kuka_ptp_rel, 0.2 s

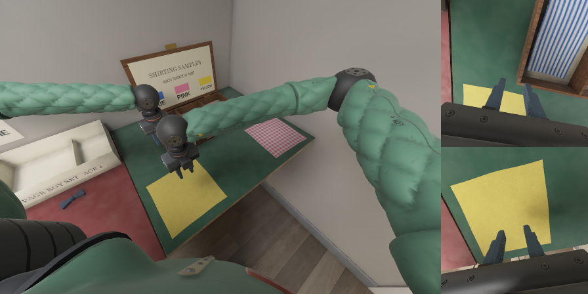R joints 89 3 -99 121 -96 83 -112, 420 224 942, 0 0 -100, 77 -63 0, 34. L joints 105 76 -116 131 84 -79 106, 554 387 943, 0 1 -100, 78 -63 0, 34. Torso joints 682. Base. Head 13 48. Camera 139 25 1440, 65 15 -74, 23 -97 0

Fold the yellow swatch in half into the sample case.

R: PTP_REL {A1 -0.66, A2 0.88, A3 -1.37, A4 4.89, A5 -1.98, A6 -0.23, A7 4.22}
L: PTP_REL {A1 -0.02, A2 -0.47, A3 -2.07, A4 4.43, A5 -2.31, A6 1.03, A7 5.11}
